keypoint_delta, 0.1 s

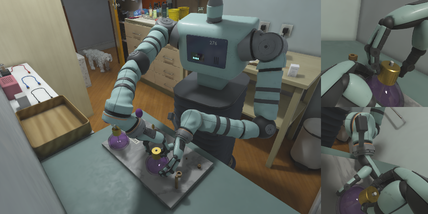R -35 492 450, 1 100 2, 99 0 -10, 28, tips 13 18 105, 18 59 106, 4 58 105. L -27 543 447, -82 53 -20, -25 -1 97, 78, tips 13 13 102, 18 -77 106, 4 -78 106. Base. Camera 591, -2 57 82, 100 4 0

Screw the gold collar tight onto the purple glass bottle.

R500500500518500498481500501t502522494i499483495m500492498 L500501500503501485496500515t498474505i499520500m500510500 B500500500
